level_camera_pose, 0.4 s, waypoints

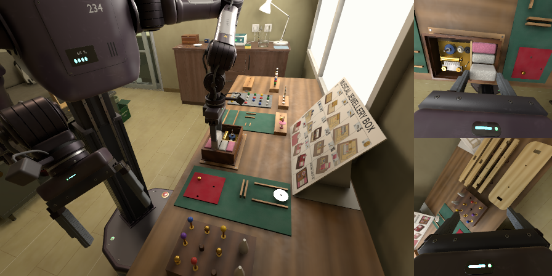R -184 320 199, 47 82 -32, -85 32 -43, 110. L 14 430 619, 0 100 0, -31 0 -95, 64. Base. Camera 550, -3 59 81, 100 5 0
R454580300547582468415532457110 L503608405500600500469500405064 B500500500

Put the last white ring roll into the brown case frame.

L503613405500600500469500405058
